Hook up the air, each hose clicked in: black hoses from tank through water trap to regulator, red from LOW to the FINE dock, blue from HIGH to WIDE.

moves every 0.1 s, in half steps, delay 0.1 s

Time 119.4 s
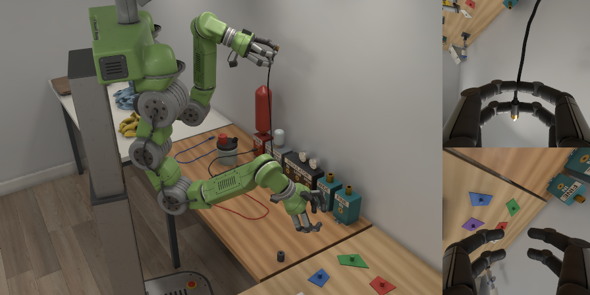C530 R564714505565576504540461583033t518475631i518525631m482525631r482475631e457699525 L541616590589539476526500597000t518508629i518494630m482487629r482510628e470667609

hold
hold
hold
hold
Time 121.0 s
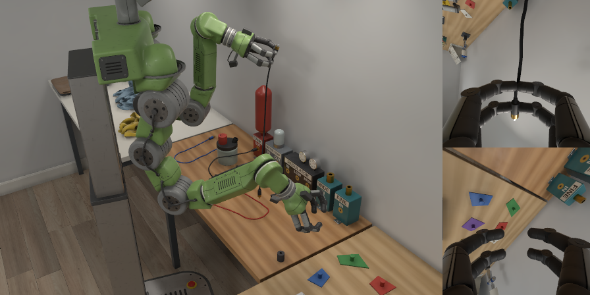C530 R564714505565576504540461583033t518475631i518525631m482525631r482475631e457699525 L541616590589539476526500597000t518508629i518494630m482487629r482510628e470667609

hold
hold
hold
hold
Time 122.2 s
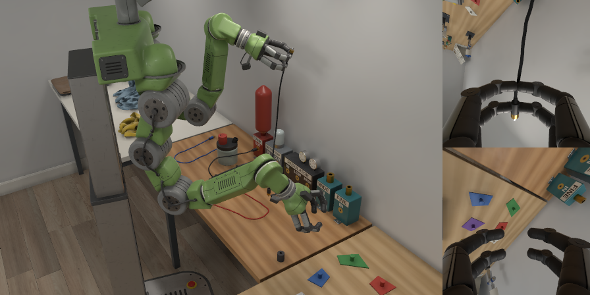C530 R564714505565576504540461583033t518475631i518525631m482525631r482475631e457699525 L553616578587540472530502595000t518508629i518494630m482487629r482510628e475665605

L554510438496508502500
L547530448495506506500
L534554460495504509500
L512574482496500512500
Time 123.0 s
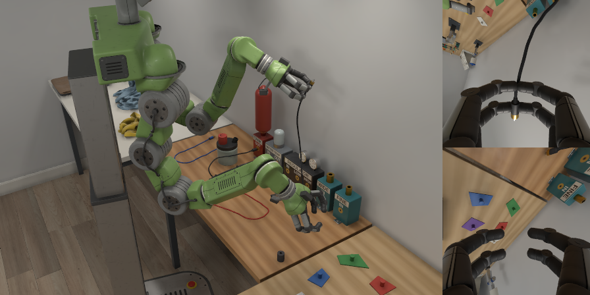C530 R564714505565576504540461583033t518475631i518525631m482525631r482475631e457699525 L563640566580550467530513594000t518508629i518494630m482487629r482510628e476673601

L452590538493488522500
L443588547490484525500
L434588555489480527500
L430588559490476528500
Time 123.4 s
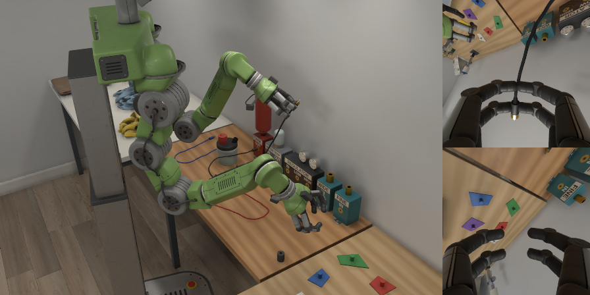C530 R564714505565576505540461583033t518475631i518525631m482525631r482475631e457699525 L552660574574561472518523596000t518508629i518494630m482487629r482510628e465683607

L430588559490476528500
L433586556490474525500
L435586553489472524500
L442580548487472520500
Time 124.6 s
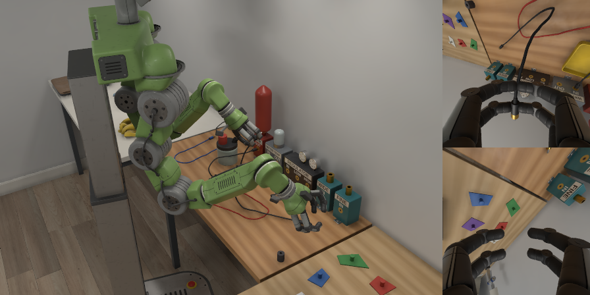C530 R564714505565576504540461583033t518475631i518525631m482525631r482475631e457699525 L524699597560578485466542584000t518508629i518494630m482488629r482510628e428698621

hold
R499516502t500497500i500503500m500503500r500497500
R498536506
R496558512500498500500
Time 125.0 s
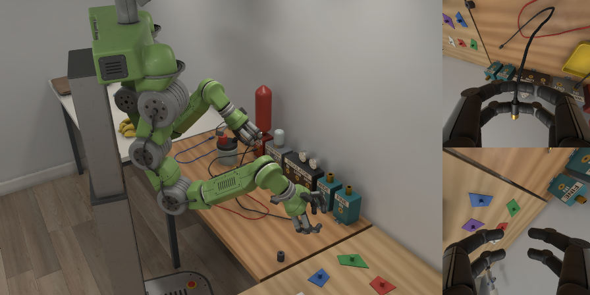C530 R564717506565576504540461583036t518474631i518526631m482526631r482474631e457699525 L524699597560578485466542584000t518508629i518494630m482488629r482510628e428698621

R497572520502496501500
R495584545505494504500
R492582568509494505500
R491562592512492507500
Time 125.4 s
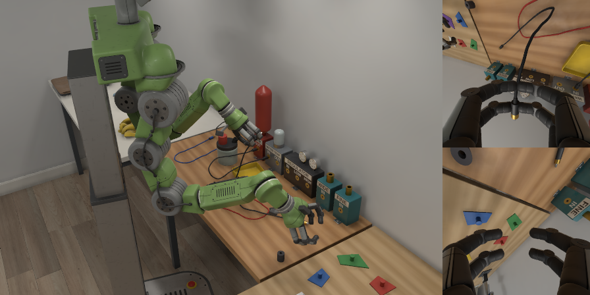C530 R563733513563578508539460583039t518472631i518528631m482528631r482472631e452701526 L524699597560578485466542584000t518508629i518494630m482488629r482510628e428698621

R490536609514490508500
R488516618515490510500
R488504621514490511500
R491504618506490525500
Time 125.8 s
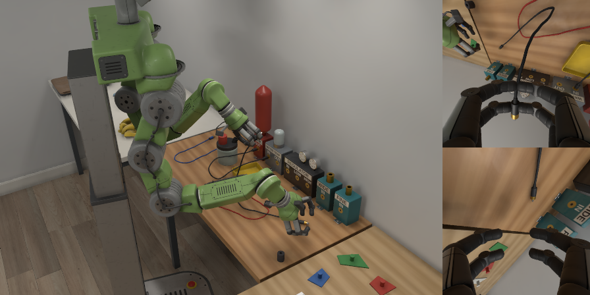C530 R561741536556580520536455581039t518472631i518528631m482528631r482472631e449701525 L524699597560578485466542584000t518508629i518494630m482488629r482510628e428698621

R494510607497492539500
R498514580486496550500
R502518552478496554500
R504522534476498550500e613478538
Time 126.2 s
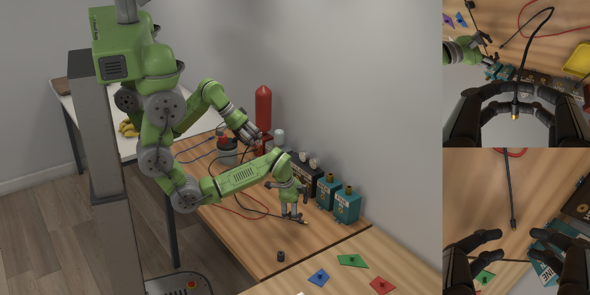C530 R558744556530594516544472585039t518472631i518528631m482528631r482472631e463699527 L524699597560578485466542584000t518508629i518494630m482488629r482510628e428698621

R502526520478498541500e592480535 Le496496502
R500528510484498530500
R499526504489500520500
R497516500494500511500
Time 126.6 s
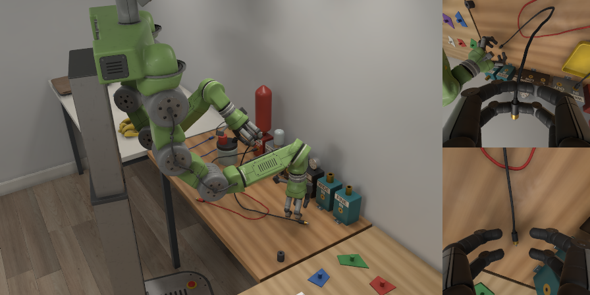C530 R558751560503600501548497588039t518472631i518528631m482528631r482472631e482695534 L524699597560578485466542584000t518508629i518494630m482488629r482510628e428697621

hold
hold
hold
R498514499501498498500t500507500i500495500m500495500r500505500
R498530499501496498500
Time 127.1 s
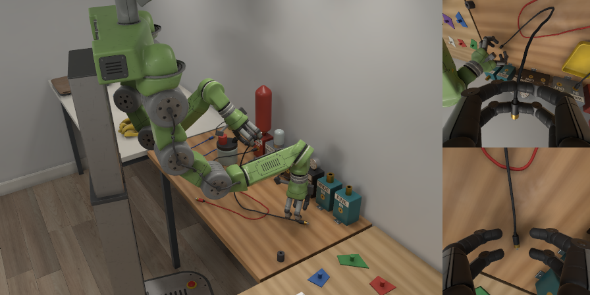C530 R558752560500600500547500588039t518472631i518528631m482528631r482472631e485694535 L524699597560578485466542584000t518508629i518494630m482488629r482510628e428697621

R497536498500494500500i500495500m500495500r500505500
R497538498500494500500i500496500m500496500r500504500
R497536498500494500500t500496500i500499500m500499500r500501500
R496528499501494498500t500502497i500491496m500491496r500509496
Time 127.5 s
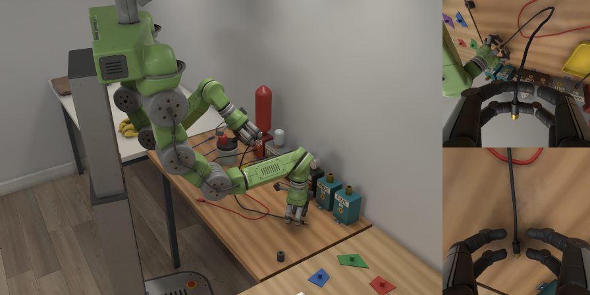C530 R558760560500600500544500590027t518479631i518522631m482522631r482478631e485695535 L524699597560578485466542584000t518508629i518494630m482488629r482510628e428697621

R497516500t501500500i500499500m500499500r500501500
Rt500504499i500495498m500495498r500505498
R497502500500500500500t500506499i500492497m500492497r500508497
hold
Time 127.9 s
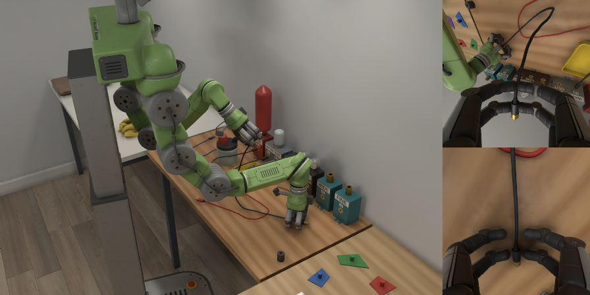C530 R558763559501600501542499591022t519479629i518518629m482518629r482482629e485696535 L524699597560578485466542584000t518508629i518494630m482488629r482510628e428697621

Rt500506499i500491497m500491497r500509497
Rt500511496i500485492m500483491r500517491
Rt500519490i500476483m500473481r500528481
Rt500517490i500477483m500471479r500529479
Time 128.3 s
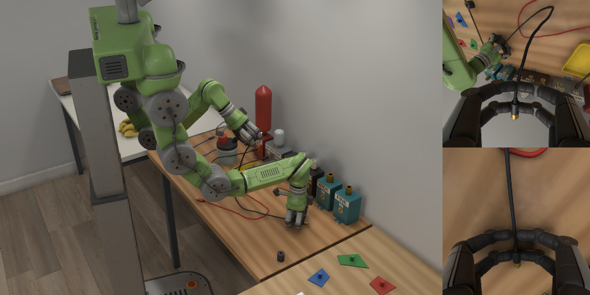C530 R558764559500600500542500591002t518489626i518507625m482512627r482488627e485696535 L524699597560578485466542584000t518508629i518494630m482488629r482510628e428697621

Rt500516491i500476484m500471480r500530479
R498488499t500515491r500531479
R500478500t500517489i500475482m500470478r500532478
R500470500t500518487i500474480m500469477r500533476
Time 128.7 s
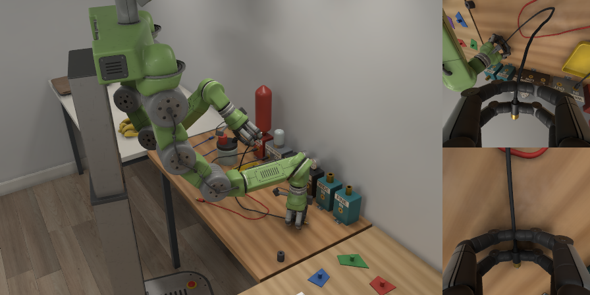C530 R558763559500600500542499591000t518492627i518505626m482511628r482488628e484696535 L524699597560578485466542584000t518508629i518494630m482488629r482510628e428697621

R497466500i500474479m500468476r500533475
R498468499t500519486i500473478m500467475r500533474
R498476499
hold
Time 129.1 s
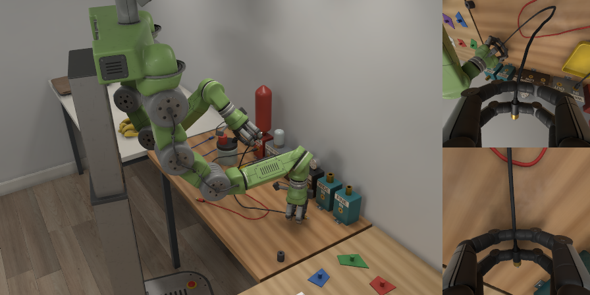C530 R558757560501600501542499591000t518492628i518506627m482511629r482488629e484695535 L524699597560578485466542584000t518508629i518494630m482488629r482510628e428697621

R499496502t500519485r500534473
Ri500472477m500467473
hold
R498498499
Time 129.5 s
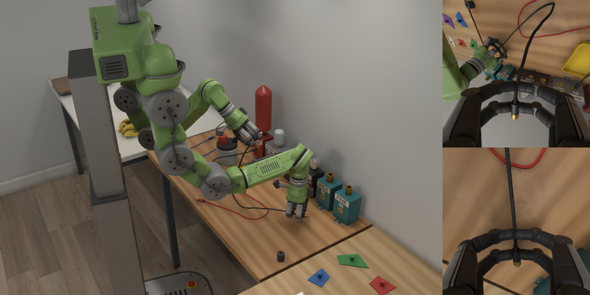C530 R558755560500600500542499591000t519493629i518506627m482511629r482488629e485695535 L524699597560578485466542584000t518508629i518494630m482488629r482510628e428697621

R497496500 L497502500
R496488505505496494500 L500514503
R495480509511492486500 L505530507
R495468516517490475500 L510550510501498498500
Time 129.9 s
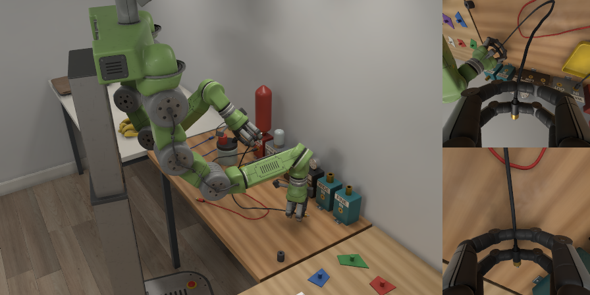C530 R558754560502600502541497591000t519493629i518506627m482511629r482488629e483695534 L524700597560578485466542584000t518508629i518494630m482488629r482510628e427698621

R491456524523486467500 L513570513502498497500
R489446530528480458500 L516588515504498498500
R490440533528476451500 L519600521504498498500
R486444540525470449500 L517602534507496498500
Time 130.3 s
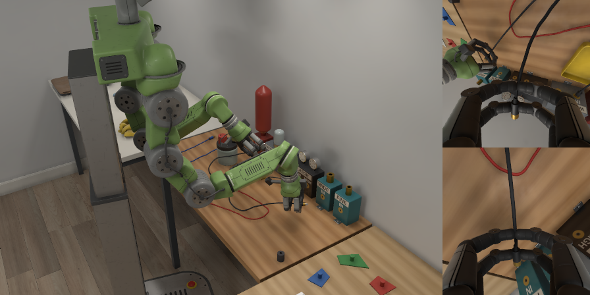C530 R557745565524595519527474593000t519493629i518506627m482511629r482488629e470699530 L528715600561578487466541585000t518508629i518494630m482488629r482510628e422700622

R482452549517464452500 L510594551508494499500
R475472557503456461500 L498570577513494506500
R472490562490450471500 L488546595516494515500
R470504560481446482500 L490540587515494532500
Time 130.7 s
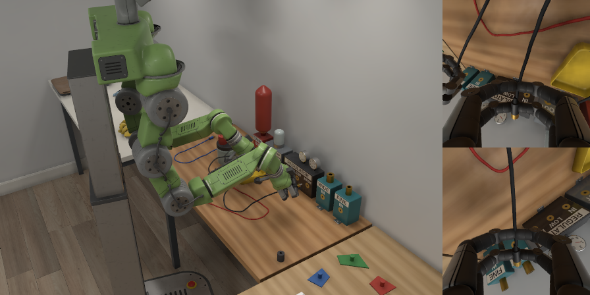C530 R554735576545580540491460591000t519493629i518505627m482511629r482488629e455701525 L530734611560580494462535586000t518508629i518494630m482488629r482510628e417701622

R468514556471448495500 L498542564510496549500
R470524548462460513500 L506542543505498558500
R476528537458472528500m500466473 L514540531502498558500
R488528528461482530500 L526538528502498550500
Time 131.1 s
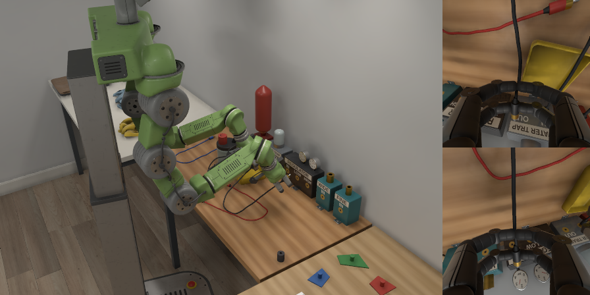C530 R547738588534587537457480588000t519493629i518505627m482511629r482488629e460701528 L528744626533594501453515587000t518508629i518494630m482488628r482510628e433701621

R499526524468490528500 L536536529500498538500
R509522520479496519500r500535472 L534528524499500524500
R516516515491498508500 L525518517500500513500
R509510507 L511508506
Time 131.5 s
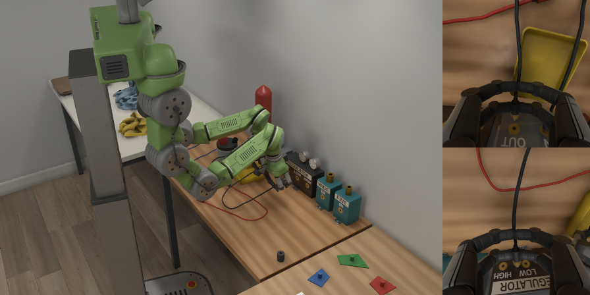C530 R546745593514598517451492587000t519493629i518505627m482511630r482488630e475697539 L534752632504600500450502586000t518508629i518494630m482488629r482510628e455697623

R502502501500500500500t500519485m500466472
hold
hold
L500498500
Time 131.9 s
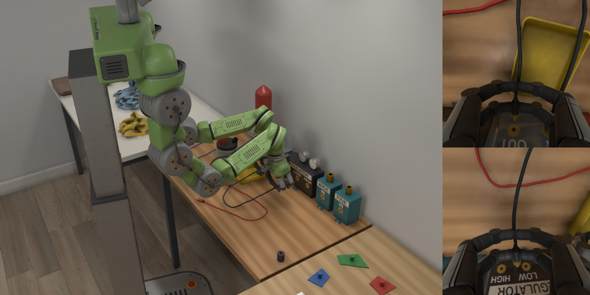C530 R547746594513598516451492587000t519493629i518505627m482511630r482488630e477696540 L535753633502600501450500586000t518508629i518494630m482488629r482510628e458697624

hold
L500500500
L501498498
R498498499
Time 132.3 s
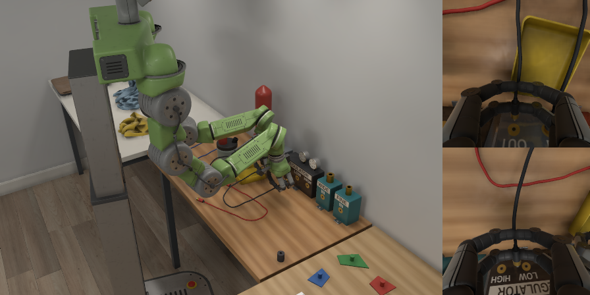C530 R548746594513598516451492587000t519494629i518505627m482511630r482488630e477696540 L536753634502600501450500586000t518508629i518494630m482488629r482510628e458697624

L498498499
hold
hold
hold
L505498504
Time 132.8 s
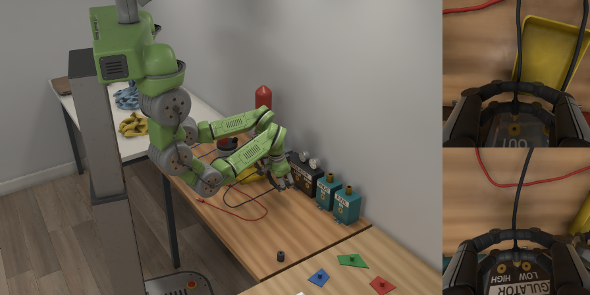C530 R548746594513598516451492587000t519494629i518505627m482511630r482488630e477696540 L536753633502600501450500586000t518508629i518494630m482488629r482510628e458697624

L512498507
L514498508
L512500507
L512498507
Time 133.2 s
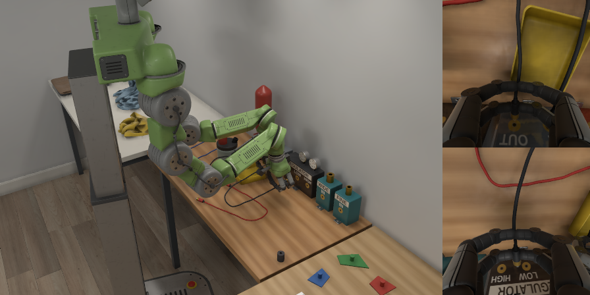C530 R548746594513598516451492587000t519494629i518505627m482511630r482488630e477696540 L539753635502600501450500586000t518508629i518494630m482488629r482510628e460696624

L512498507
L512496507
L512494507
L514494508501500498500
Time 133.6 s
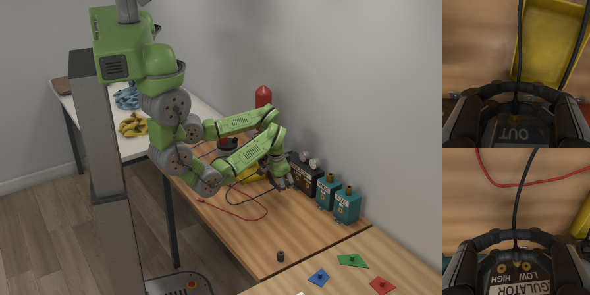C530 R547746594513598516451492587000t519494629i518505627m482511630r482488630e477696540 L541753636502600501450500586000t518508629i518494630m482487628r482510628e463695625

L515494510
L518492512
L524492514
L524492514
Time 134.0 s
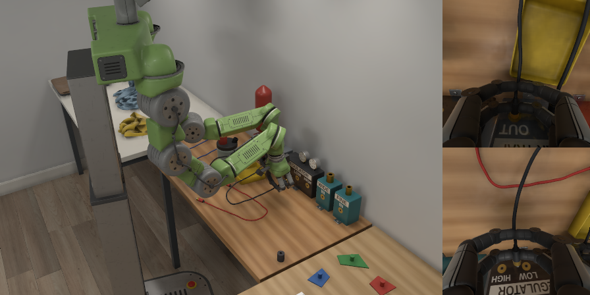C530 R547746594513598516451492587000t519494629i518505627m482511630r482488630e477696540 L543753637502600501450500586000t518508629i518494630m482488629r482510628e465694626

L526490515
hold
hold
hold
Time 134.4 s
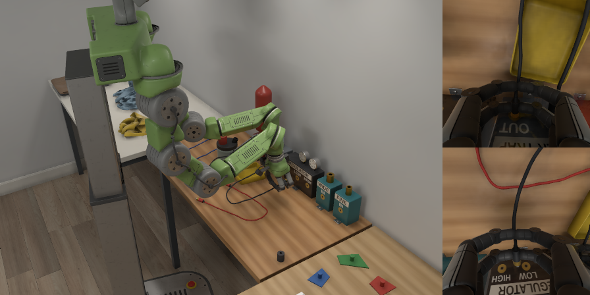C530 R547746594513598516451492587000t519494629i518505627m482511630r482488630e477696540 L543753637502600501449500586000t518508629i518494630m482488629r482510628e467693626

L517492511
L508494506
L499498502
L492498497
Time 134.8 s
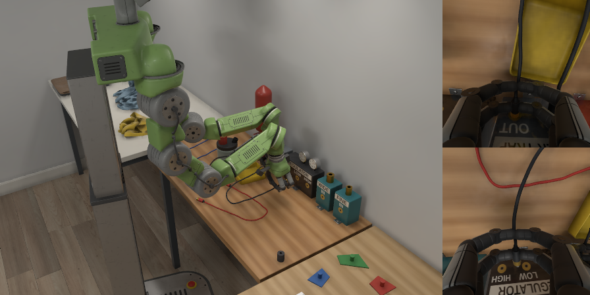C530 R547746594513598516451492587000t519494629i518505627m482511630r482488630e477696540 L543753637503600501450500586000t518508629i518494630m482488629r482510628e466694626

L492498497
hold
hold
Lt500482485i500528476m500528479r500473479
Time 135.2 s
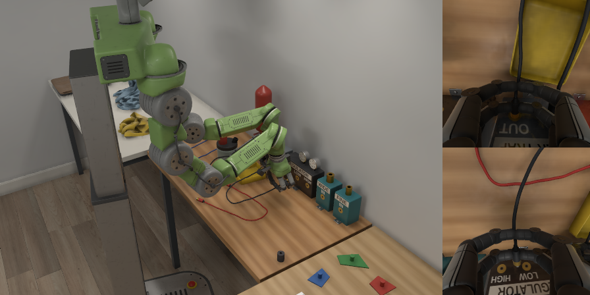C530 R548746594513598516451492587000t519494629i518505627m482511630r482488630e477696540 L543753637503600501450500586000t518508629i518494630m482488629r482510628e464694625

L496500499t500495494i500512490m500514491r500487492
Lt500511501i500490499m500495500r500507500
L494498498t500516501i500481501m500488502r500514502
Lt501517502i500478502m500487502r500516502
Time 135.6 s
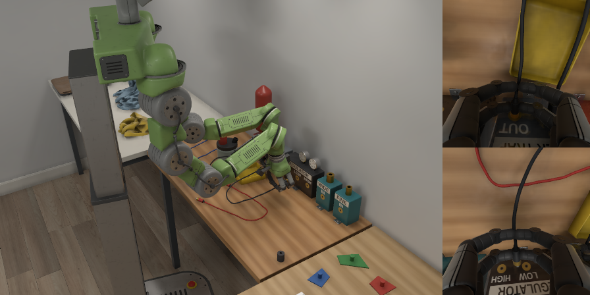C530 R548746594513598516451492587000t519494629i518505627m482511630r482488630e477696540 L542753637503600501450500586006t518513629i518491628m482485629r482513628e464694625

L498498499t500509501i500486502r500511502
Lt500502500i500495500m500497500r500504500
Li500501500
Li500501500
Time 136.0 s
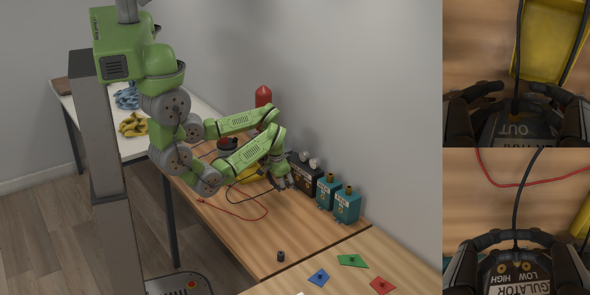C530 R548746594513598516451492587000t519494629i518505627m482511630r482488630e477696540 L542753637503600501450500586035t518525630i518474630m482475631r482525630e464694625

Lm500501500
hold
L497498498
hold
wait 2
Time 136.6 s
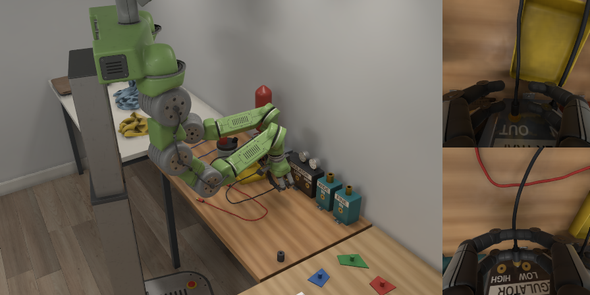C530 R548746594513598516451492587000t519494628i518505627m482511630r482488630e477696540 L542753637503600501450500586034t518525630i518475630m482476631r482525630e464695625

R493500512499500502500 L496480499
R486500527495500503500 L492462501501500498500
R478500544492500507500 L483444512505496491500
R473502557491500508500 L473432525508492481500
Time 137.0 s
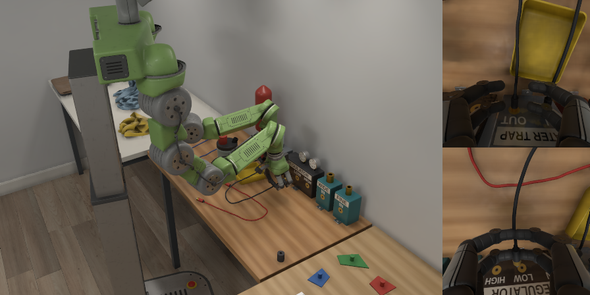C530 R546747598511598513451494587000t519494628i518505627m482511630r482488630e478695542 L541747637504600502449500586034t518525630i518475630m482476631r482525630e463694625

R473506570488500508500 L458422543511488470500
R476510575487500510500 L446420562511482463500
R497516562490500510500 L441420571511478463500
R521522542492500507500 L444422571508478468500
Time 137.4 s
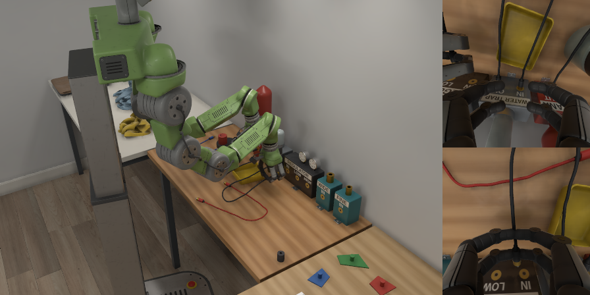C530 R541749613504600504452498587000t519494628i518505627m482511630r482488630e483691553 L532731648526596511441507581034t518525630i518475630m482476631r482525630e448697624

R530520524 L452430561505480474500
R524514511499500502500 L460442550503484480500
R513508503 L470456535502488484500
L479470524501490488500
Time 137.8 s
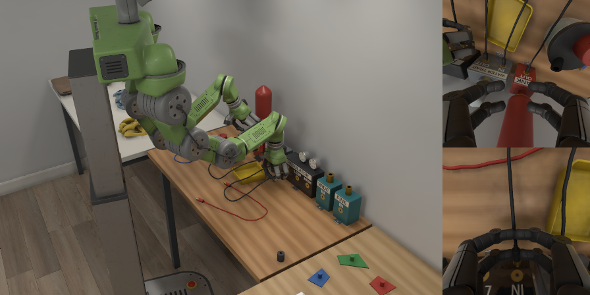C530 R546753618501600501452500588000t519494628i518505627m482511630r482488630e491685562 L523717661542589519433516572034t518525630i518475630m482476631r482525630e436699623

L489486511
L495494503
hold
hold
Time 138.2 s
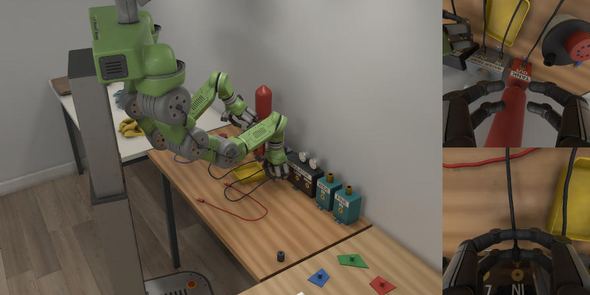C530 R546753618501600501452500588000t519494628i518505627m482511630r482488630e491685562 L521714663544587520431518570034t518525630i518475630m482476631r482525630e433699622

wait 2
L498498496
R498498496
R498498496
hold
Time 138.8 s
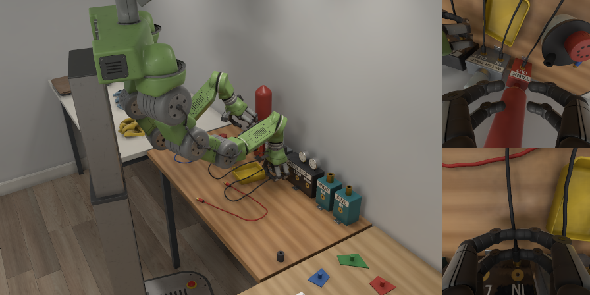C530 R546753618501600501452500588000t519494628i518505627m482511630r482488630e491685562 L521714663544587521431518570034t518525630i518475630m482476631r482525630e433699622

hold
R506498505503500492500
R517498511506500487500
R517498511503500490500
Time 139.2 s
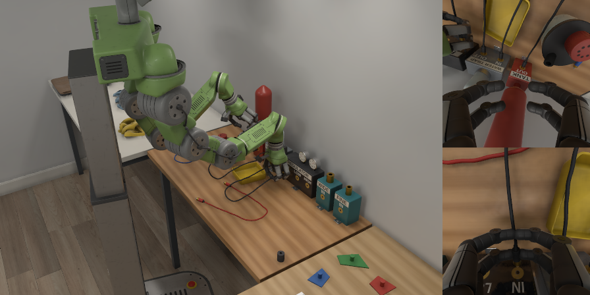C530 R547753619505600503452500588000t519494628i518505627m482511630r482488630e491685562 L521714663544587520431518570034t518525630i518475630m482476631r482525630e433699622

R514496508
R512496504
R512496504 L500500497
R514492508
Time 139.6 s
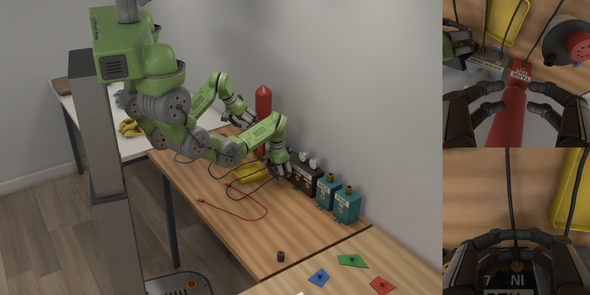C530 R550753620507600503452501588000t519494628i518505627m482511630r482488630e492684563 L521714663544587521431518570034t518525630i518475630m482476631r482525630e433699622

R518490509
R520490511
R523490513
R528488517
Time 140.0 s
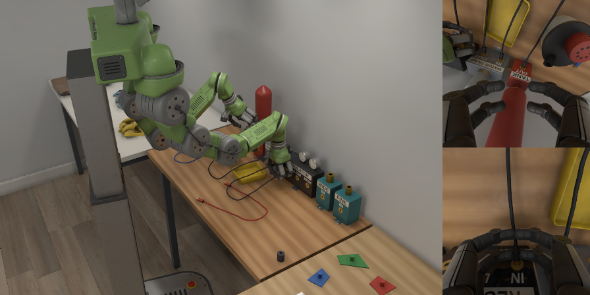C530 R551753621508600503452501588000t519494628i518505627m482511630r482488630e494683564 L521714662544587521431518570034t518525630i518475630m482476631r482525630e434699622

R526488515
hold
R526488513 L504502501500500500500
Rr500535471
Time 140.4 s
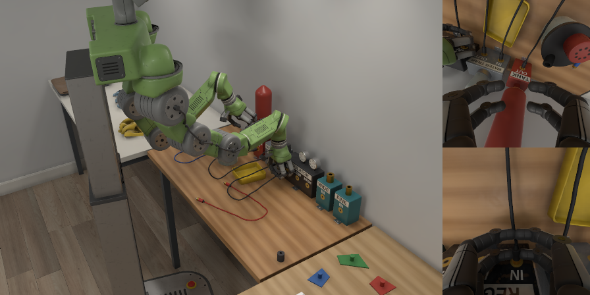C530 R552753621507600503452501588000t519494628i518505627m482511630r482489630e495681566 L520714662544587521431518570034t518525630i518475630m482476631r482525630e433699622

hold
hold
R517490508
R508492503
R498496499
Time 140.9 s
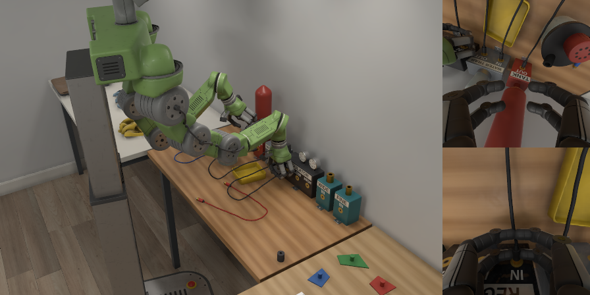C530 R552753621508600503452501588000t519494628i518505627m482511630r482489630e494682565 L520714662545587521431518570034t518525630i518475630m482476631r482525630e433699622

R492498494
R492498494
hold
hold
